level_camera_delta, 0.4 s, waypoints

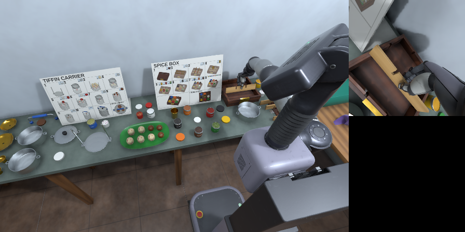R 409 835 898, 9 93 -35, -24 36 90, 1, tips 13 32 105, 20 46 105, 5 46 106, -9 36 47. Base. Camera 916, -2 78 62, 100 2 0

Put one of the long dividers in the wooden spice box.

R502505501501500497499t502513495i499494498m499494497r500500500 B500500500
